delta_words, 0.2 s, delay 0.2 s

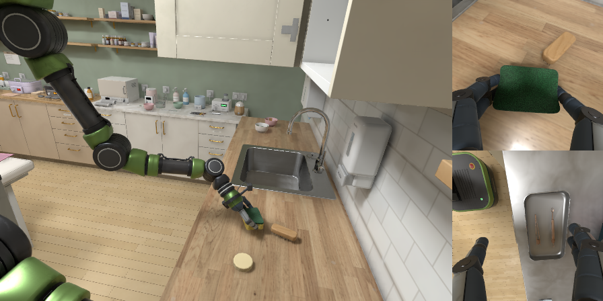R -72 623 178, 0 100 0, 98 0 -18, 126, tips 0 -75 146, 12 74 147, -12 74 147. L 129 612 740, 64 76 10, 16 0 -99, 80, tips 0 48 145, 12 -49 146, -12 -48 146. Camera 1568, 2 42 91, 100 -5 0

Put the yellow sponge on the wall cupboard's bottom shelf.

R right 0 tipaway 0 L up 46 close 15t500498500i500502500m500503500
